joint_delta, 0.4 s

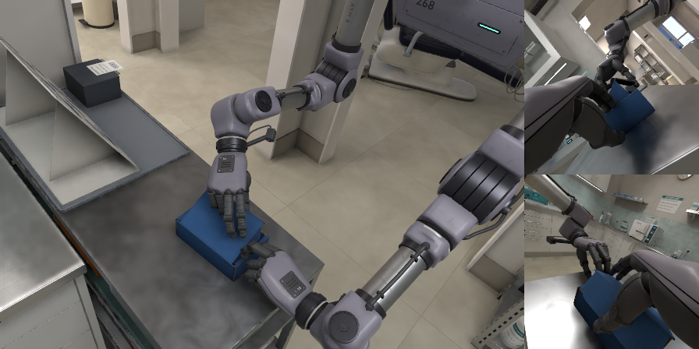R joints -5 0 108 45 -65 -34, 449 -120 81, 8 42 -90, 80 51 31, 84, tips 14 -4 124, 25 96 125, 5 96 125, -11 40 66, -27 38 59. L joints 35 -5 32 81 -85 -116, 490 -36 43, 2 -74 -68, 7 68 -73, 44, tips 15 -17 125, 23 -76 125, 5 -76 125, -11 -40 66, -27 -38 59. Torso joints 658. Base. Camera 858 199 697, -60 -43 -68, -68 72 15

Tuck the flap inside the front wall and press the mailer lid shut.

R482507514531525451483t501500500i499493500m500493500r500500500l500500500 L501497479476512488486t500500500i498526493m500503501r500500500l500500499 B500500500
